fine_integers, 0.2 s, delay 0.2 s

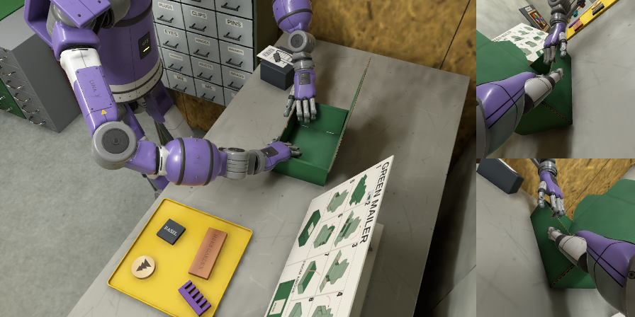R 515 -41 3, 19 30 -93, 36 87 35, 0, tips 64 95 80, 22 65 96, 5 67 101, -12 62 96. L 490 160 24, 20 -12 -97, -44 88 -20, 0, tips 64 -96 80, 23 -81 105, 5 -85 111, -13 -81 106. Base. Camera 799 -704 914, -35 53 -77, 87 50 -5
51536,-4095,318,5917,29099,5085,0,6428,9550,7983,2228,6491,9575,500,6705,10114,-1249,6218,9620,49009,15970,2432,-7015,28777,-2486,0,6407,-9582,8001,2273,-8088,10508,498,-8453,11133,-1296,-8065,10594,0,0,0

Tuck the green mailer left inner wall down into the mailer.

51109,-4318,-1676,5991,29213,5124,0,5824,9790,8008,2227,6502,9583,500,6717,10123,-1173,6263,9672,49156,16222,1910,-7101,28829,-2406,0,6414,-9577,8003,2290,-8095,10430,498,-8400,11081,-1396,-7665,10594,-1,6,3
